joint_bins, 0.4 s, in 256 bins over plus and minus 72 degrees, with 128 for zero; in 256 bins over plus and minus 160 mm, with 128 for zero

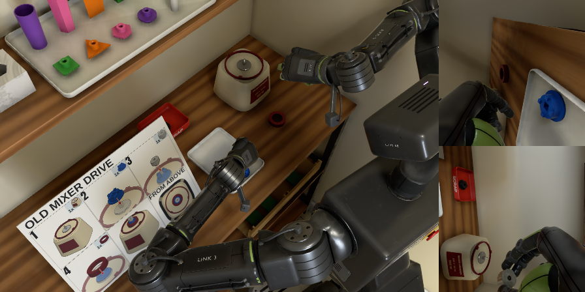R joints 122 23 -80 125 74 -100 43, 393 -49 354, 44 -47 -76, 74 67 1, 17, tips 14 30 124, 24 62 125, 6 61 125, -10 43 56, -22 42 51. L joints 56 57 -77 130 40 -40 -24, 428 97 62, 67 -3 -74, 4 100 0, 31, tips 15 -15 124, 14 -79 125, 6 -44 74, -10 -40 66, -22 -39 59. Torso joints 436. Base. Camera -97 528 1144, 45 -32 -84, -56 -83 1

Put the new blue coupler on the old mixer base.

128 128 128 128 128 128 128 6 128 128 128 128 128 128 128 128 128 128 128 128 128 128 128 128 131 124 135 132 131 121 84 128 128 128 128 128 128 128 128 128 128 128 128 128 128 128 128 128 128 128
